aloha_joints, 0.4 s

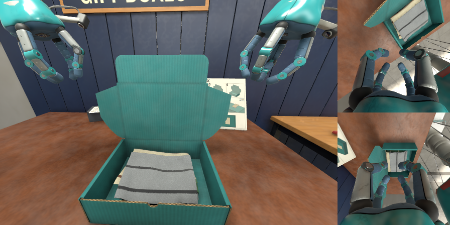R joints 96 70 -80 113 112 -72 -71, 424 -194 313, 5 26 -96, -67 72 16, 35, tips 0 -26 123, 23 0 124, 0 22 124, -22 0 123. L joints 111 73 -102 111 -59 66 -31, 427 226 314, 2 -24 -97, 14 -96 24, 34, tips 0 25 123, 22 0 123, 0 -22 123, -22 0 123. Torso joints 498. Base. Head 0 22. Camera 169 0 329, 93 0 -37, 0 -100 0
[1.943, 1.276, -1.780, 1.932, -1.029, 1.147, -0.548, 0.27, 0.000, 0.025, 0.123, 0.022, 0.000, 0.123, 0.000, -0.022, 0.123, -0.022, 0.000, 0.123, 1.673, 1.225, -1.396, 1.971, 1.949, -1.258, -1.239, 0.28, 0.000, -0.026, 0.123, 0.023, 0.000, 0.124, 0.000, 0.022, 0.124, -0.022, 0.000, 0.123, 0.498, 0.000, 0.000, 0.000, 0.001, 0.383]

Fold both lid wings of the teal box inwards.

[1.869, 1.259, -1.724, 1.826, -0.988, 1.168, -0.834, 0.11, 0.000, 0.015, 0.119, 0.009, 0.000, 0.117, 0.000, -0.008, 0.117, -0.008, 0.000, 0.117, 1.654, 1.218, -1.404, 1.893, 1.989, -1.223, -1.334, 0.12, 0.000, -0.016, 0.120, 0.009, 0.000, 0.119, 0.000, 0.010, 0.119, -0.009, 0.000, 0.118, 0.499, 0.000, 0.000, 0.000, 0.001, 0.383]
